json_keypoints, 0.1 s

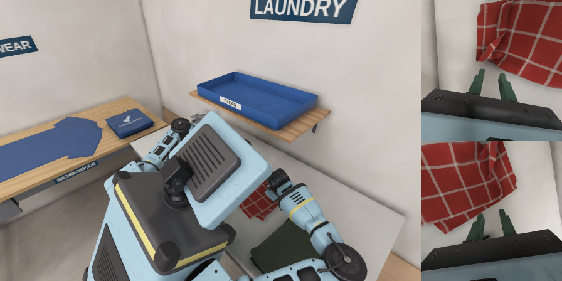R 583 -80 82, 43 12 -89, 90 -15 41, 33. L 628 100 75, 44 -13 -89, -90 3 -44, 32. Base. Camera -9 -390 860, 47 65 -59, 79 -62 -6
{"right": {"points": [531.4, -94.3, 189.5, 559.1, -75.4, 71.2, 607.1, -83.6, 93.2]}, "left": {"points": [576.1, 116.3, 182.1, 605.3, 101.3, 63.8, 651.7, 99.6, 86.8]}, "base": [0.0, 0.0, 0.000]}

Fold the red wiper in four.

{"right": {"points": [516.0, -89.9, 191.4, 539.3, -72.7, 71.9, 586.9, -87.5, 91.0]}, "left": {"points": [577.4, 109.2, 181.2, 605.9, 101.5, 62.0, 651.7, 93.0, 84.8]}, "base": [-0.1, 0.1, 0.000]}
